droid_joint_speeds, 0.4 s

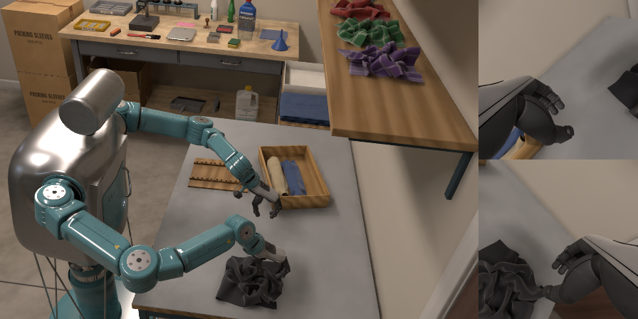R joints 89 31 -78 74 57 -64 39, 678 -184 926, 0 0 -100, 99 12 0, 33, tips 15 23 124, 21 70 125, 4 71 125. L joints 87 14 -76 75 42 -81 65, 648 63 928, 0 0 -100, -99 -12 0, 33, tips 15 -23 124, 22 -71 125, 4 -71 125. Torso joints 256. Base. Camera 611 -1030 1960, -5 80 -59, 99 11 6

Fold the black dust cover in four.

[0.00, 0.00, 0.00, 0.00, 0.00, 0.00, 0.00, 0.66, 0.000, 0.000, 0.000, 0.000, 0.000, 0.000, 0.000, 0.000, 0.000, 0.00, 0.00, 0.00, 0.00, 0.00, 0.00, 0.00, 0.65, 0.000, 0.000, 0.000, 0.000, 0.000, 0.000, 0.000, 0.000, 0.000, 0.000, -0.020, -0.167, -0.049]
